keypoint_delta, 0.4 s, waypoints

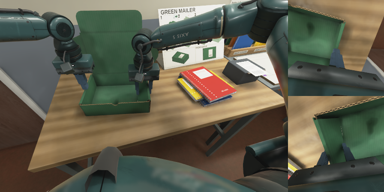R -1 358 374, 0 100 0, -100 0 -7, 40. L -232 312 357, -1 100 1, -100 -1 -9, 0. Base. Head -14 46. Camera 398, 0 72 69, 100 0 0

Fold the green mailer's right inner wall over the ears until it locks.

R507510502484499497518500499 L500510502499500498499500498 B500500500 E501499
